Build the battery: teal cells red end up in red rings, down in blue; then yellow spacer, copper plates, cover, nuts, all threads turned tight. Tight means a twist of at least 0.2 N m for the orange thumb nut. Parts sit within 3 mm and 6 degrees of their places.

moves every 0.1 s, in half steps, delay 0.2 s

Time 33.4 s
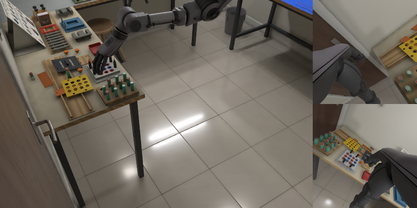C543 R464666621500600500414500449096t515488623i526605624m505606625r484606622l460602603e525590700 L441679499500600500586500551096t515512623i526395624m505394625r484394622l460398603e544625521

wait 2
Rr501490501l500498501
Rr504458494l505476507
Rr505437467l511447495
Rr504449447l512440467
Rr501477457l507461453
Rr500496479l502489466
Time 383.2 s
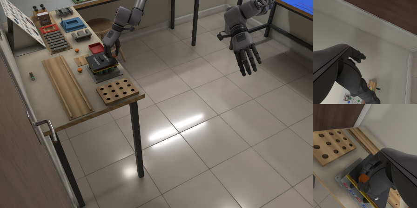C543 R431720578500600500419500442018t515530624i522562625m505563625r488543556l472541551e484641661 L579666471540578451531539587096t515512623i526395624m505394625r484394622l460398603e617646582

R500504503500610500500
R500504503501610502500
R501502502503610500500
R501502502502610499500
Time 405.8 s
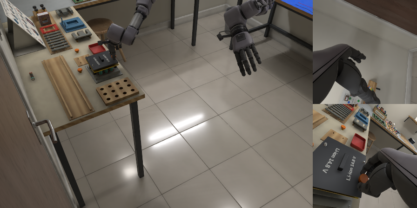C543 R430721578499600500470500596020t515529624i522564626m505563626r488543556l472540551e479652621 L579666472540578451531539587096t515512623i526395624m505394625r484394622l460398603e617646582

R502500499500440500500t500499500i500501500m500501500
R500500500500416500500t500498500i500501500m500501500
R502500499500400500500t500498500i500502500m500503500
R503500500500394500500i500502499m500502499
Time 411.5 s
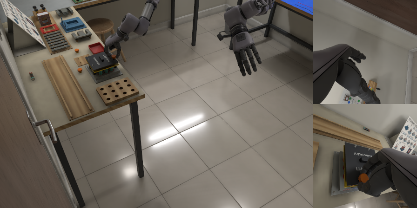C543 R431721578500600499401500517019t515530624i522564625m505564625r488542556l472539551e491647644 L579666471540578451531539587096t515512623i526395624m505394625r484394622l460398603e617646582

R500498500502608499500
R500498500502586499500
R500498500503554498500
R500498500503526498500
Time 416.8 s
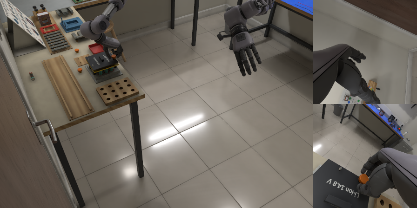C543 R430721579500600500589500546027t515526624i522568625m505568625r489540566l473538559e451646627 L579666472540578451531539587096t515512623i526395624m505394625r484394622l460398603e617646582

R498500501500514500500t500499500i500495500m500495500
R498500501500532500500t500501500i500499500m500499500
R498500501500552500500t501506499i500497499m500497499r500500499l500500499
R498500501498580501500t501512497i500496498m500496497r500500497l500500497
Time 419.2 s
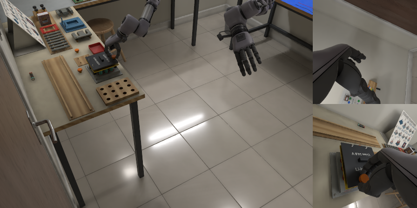C543 R431721578500600498404500528019t514530624i522563625m505565626r488542556l472540551e491648644 L579666471540578451531539587096t515512623i526395624m505394625r484394622l460398603e617646582

R501500502502608499500
R501500502503586498500
R504500502503556498500
R502498499502526499500
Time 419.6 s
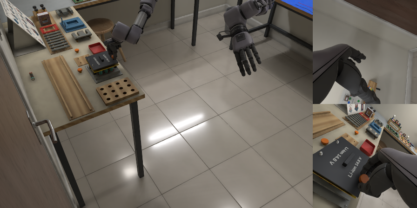C543 R430721578499600499454501589019t514529624i522563625m505564625r488543555l472540551e484651625 L579666471540578451531539587096t515512623i526395624m505394625r484394622l460398603e617646582

Rt504510498i499494499m500495498
hold
hold
R502500499500496500500t503506499i500497499m500497499
R502500499500490500500t500501500i500500499m500499500
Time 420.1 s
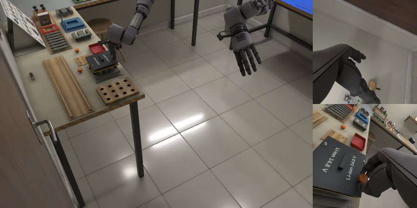C543 R430721579500600500471500596019t514529624i522563626m505563625r488543556l472541551e479652621 L579666472540578451531539587096t515512623i526395624m505394625r484394622l460398603e617646582

R502500499500474500500t499499500i500501500m500501500
R502500499500454500500
R501500502500440500500t500499500i500501500m500501500
R500500500500434500500t500498500
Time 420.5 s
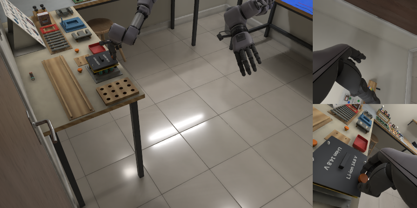C543 R431721578500600500456500590022t514529624i522566626m505564626r488543556l472541551e483652624 L579666472540578451531539587096t515512623i526395624m505394625r484394622l460398603e617646582

R500500500500434500500t500497500i500502500m500503500
R502500499498442501500i500501500
R503500500498466501500t500500499i500501500
Rt501500500i500501500r500498505l500499504
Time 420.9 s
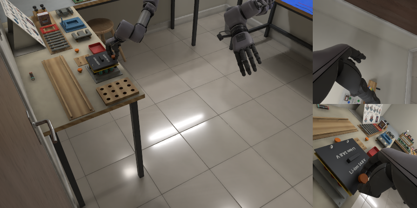C543 R431721578500600500423500563025t514527624i522567626m505566626r488543556l472541551e488651631 L579666472540578451531539587096t515512623i526395624m505394625r484394622l460398603e617646582

Rr500499505
Rr500499505l500499504
R497500500t501501501i500497500m500498500r500498507l501498506
R494500499t501504501i499494500m500495500
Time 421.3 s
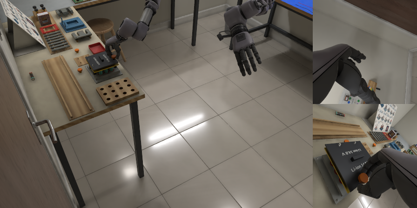C543 R431721578500600500414500551027t514526624i522568626m505568625r488542560l472540554e490650635 L579666472540578451531539587096t515512623i526395624m505394625r484394622l460398603e617646582

R493500498t501505500i499493500m500495500r500499504
R496500498500502500500t500506500i499493500m500495500
Rt500503499i500497499m500499499
Rt502517495i499492497m500493497r500500499l500500499
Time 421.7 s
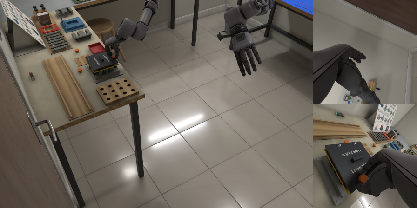C543 R430721578500600500414500551022t515528625i522563626m505564626r489540566l473538559e489650635 L579666472540578451531539587096t515512623i526395624m505394625r484394622l460398603e617646582

Rt504530488i499486494m500487493r500500497l500500497
R500500500500508500500t505539482i498481492m500482491
R500500500500518500500r500500497
R501498502500528500500i498481492r500500497l500500498
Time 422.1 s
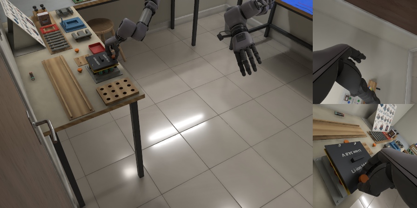C543 R430721578500600500415500553018t515530624i522561625m505563625r489540564l473538557e489650634 L579666472540578451531539587096t515512623i526395624m505394625r484394622l460398603e617646582

R500498503500534500500l500500498
R502500503502538499500t508537483r500500497l500500498
R504500505502540499500r500501497l500501498
R504500505502542499500
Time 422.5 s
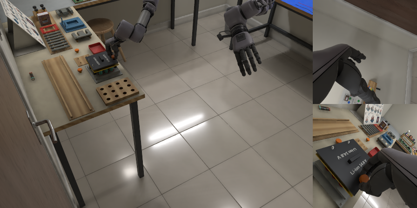C543 R430721578500600499428500570017t511531624i522561625m505563625r489540561l473538555e487651630 L579666471540578451531539587096t515512623i526395624m505394625r484394622l460398603e617646582

R505500504502542499500t511537483m500481491r500501497l500501498
R505500504502538499500
R505500504500536500500
R505500504500532500500t513537483r500501499l500501499
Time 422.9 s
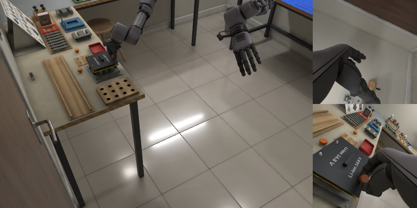C543 R430721578499600500455500589017t510531624i522560625m505564625r488541557l473539552e482652623 L579666471540578451531539587096t515512623i526395624m505394625r484394622l460398603e617646582

R507500502500524497500
R507500502500516497500
hold
Rt514537482r500501500l500501499
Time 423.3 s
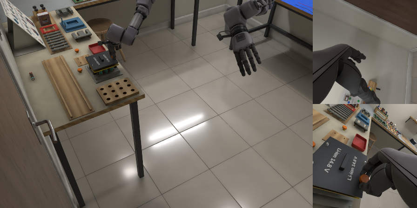C543 R430721578499600500471500596017t510531624i522560625m505563625r488542556l472540552e479652620 L579666472540578451531539587096t515512623i526395624m505394625r484394622l460398603e617646582

hold
Rt511529489i499486495m500485494
Rt503510497i500495498m500495498l500499500
R506500501t499500500i500500499m500501500r500499500l500499501
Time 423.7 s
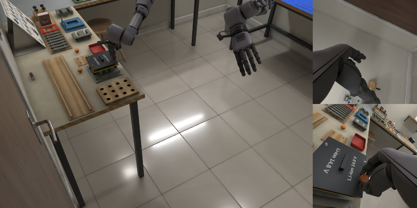C543 R430721578499600500471500596017t511530624i522561625m505564625r488543556l472540551e479652620 L579666472540578451531539587096t515512623i526395624m505394625r484394622l460398603e617646582

Rt499499500i500501500
R506500501
Rt500500499i500499500m500501500
Rt500498500i500501500m500503500
Rt502493500i501506500m500507500r500499503l500499502
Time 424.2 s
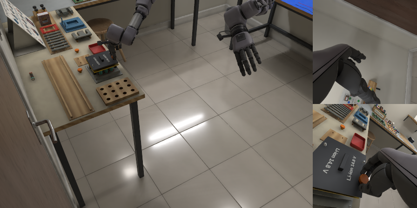C543 R430721578500600500472500596022t510528624i522564625m505565625r488542556l472540552e479652620 L579666472540578451531539587096t515512623i526395624m505394625r484394622l460398603e617646582

Rt504493500i501508499r500499505l500499504
Rt504496500i501508499m500503500r500498506l500498505
Ri500503500r500499506l500499505
Ri500500501m500499500r500499505l500499504
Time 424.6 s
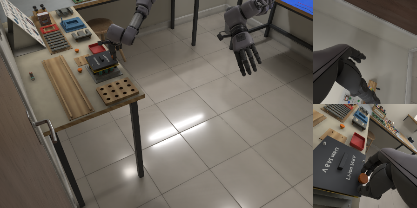C543 R431721578500600500472500596035t513522624i523571625m505572625r489541561l473538555e479652620 L579666472540578451531539587096t515512623i526395624m505394625r484394622l460398603e617646582

R500498500t501501500
R500488500
R498476501
R492470506500496500500
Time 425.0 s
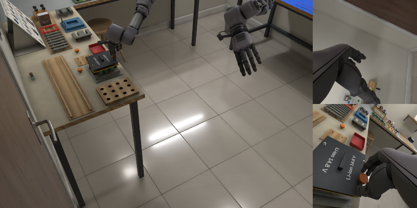C543 R431720578500600500472500596034t515522624i523571626m505571625r489540565l473537559e479652621 L579666472540578451531539587096t515512623i526395624m505394625r484394622l460398603e617646582

R481472511500492500500
R467484522500486500500
R454494532500480500500
R447498539500478500500
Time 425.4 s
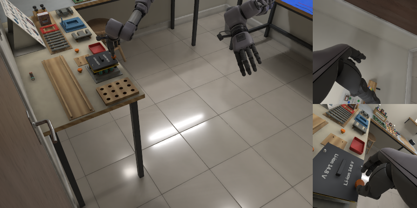C543 R428715580500600500468500595034t515523624i523571626m505571625r489540565l473537559e478652623 L579666472540578451531539587096t515512623i526395624m505394625r484394622l460398603e617646582

R443500540500476500500
R439500542501474502500
R435498546501472502500
R430500550500470500500
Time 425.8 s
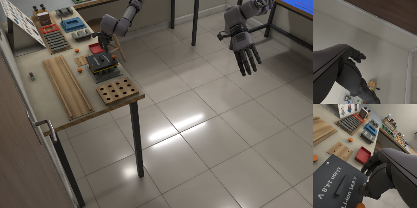C543 R416715589500600500452500588034t515523624i523571626m505571625r489540565l473537559e471650633 L579666472540578451531539587096t515512623i526395624m505394625r484394622l460398603e617646582

R425500553500468500500
R420500557500466500500
R417502559500464500500
R418508558498462501500
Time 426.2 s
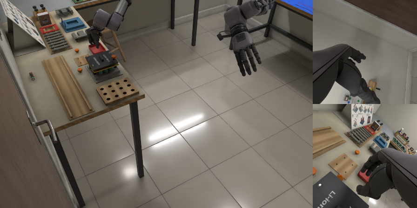C543 R398715601500600500430500572034t515523624i523571626m505571625r489540565l473537559e456642650 L579666472540578451531539587096t515512623i526395624m505394625r484394622l460398603e617646582

R427516552498464501500
R433524547500464500500
R439528542500464500500
R445534540500464500500
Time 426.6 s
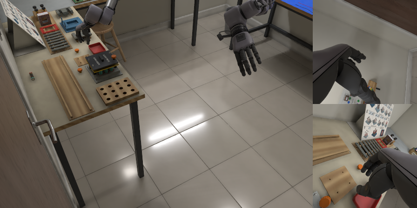C543 R381718613500600500413500550034t515523624i523571626m505571625r489540565l473537559e445632661 L579666472540578451531539587096t515512623i526395624m505394625r484394622l460398603e617646582

R449538538498464501500
R453540535500466503500
R458538531500470503500
R471530521498478501500
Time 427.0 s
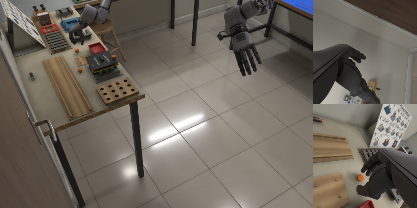C543 R369726621500600500403500524034t515523624i523571626m505571625r489540565l473537559e441629662 L579666472540578451531539587096t515512623i526395624m505394625r484394622l460398603e617646582

R481520514500484500500
R490510507
hold
hold
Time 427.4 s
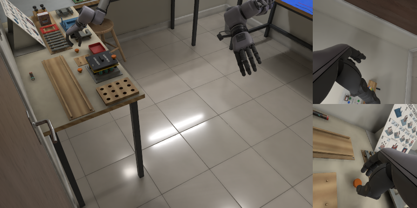C543 R365730625500600500401500512034t515523624i523571626m505571625r489540565l473537559e441630659 L579666472540578451531539587096t515512623i526395624m505394625r484394622l460398603e617646582

hold
R501510502
R501522502
R503532500
R500534500
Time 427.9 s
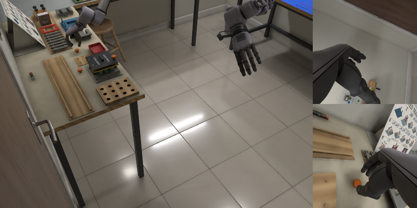C543 R364731625500600500401500512034t515523624i523571626m505571625r489540565l473537559e441631658 L579666472540578451531539587096t515512623i526395624m505394625r484394622l460398603e617646582

R501532502
R501524502
R500514500
hold
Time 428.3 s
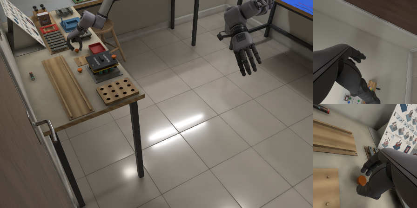C543 R365738625500600500401500512034t515523624i523571626m505571625r489540565l473537559e443636651 L579666472540578451531539587096t515512623i526395624m505394625r484394622l460398603e617646582

hold
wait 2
Rt500501500i500497500m500498500
Rt500504500i499494500m500495500
Ri499494500m500495500
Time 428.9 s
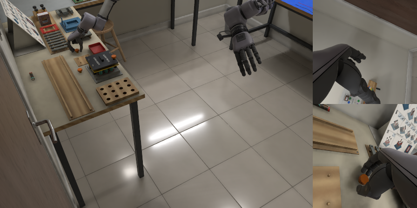C543 R365740625500600500401500512034t515523624i523571626m505571625r489540565l473537559e443637649 L579666472540578451531539587096t515512623i526395624m505394625r484394622l460398603e617646582

Rt500504501i499494500m500495500
Rt500503501i499493500m500495500
Rt500504500i499493500m500495500
Rt500501500i500497500m500494500
